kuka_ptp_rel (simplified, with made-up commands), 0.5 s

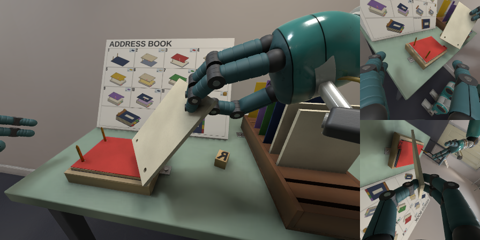R joints 36 38 -22 133 69 -62 -48, 380 5 169, 23 87 -44, -47 50 73, 0, tips 0 -8 144, 12 8 146, -12 8 147. L joints 1 27 36 122 -87 86 -126, 362 315 106, 52 -73 -44, -71 -66 27, 126, tips 0 75 145, 12 -74 147, -12 -74 147. Torso joints 457. Base. Head 6 27. Camera 198 10 232, 89 10 -45, 11 -99 0

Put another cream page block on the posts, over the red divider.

R: PTP_REL {A1 -5.91, A2 -12.75, A3 -5.59, A4 -2.64, A5 -16.60, A6 7.03, A7 11.15}
